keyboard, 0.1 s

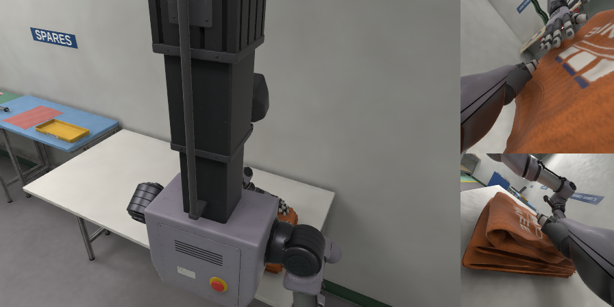R 243 1049 946, -31 88 35, -58 -47 66, 30, tips 55 104 74, 30 143 97, 5 155 100, -20 145 98, -44 122 86. L 182 1041 1126, 22 97 -7, -93 23 30, 29, tips 55 -104 75, 30 -143 97, 5 -153 102, -20 -145 98, -44 -122 85. Base. Camera 1900, 1 53 85, 100 -2 0

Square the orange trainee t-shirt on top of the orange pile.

R> x1 L> f1 x1
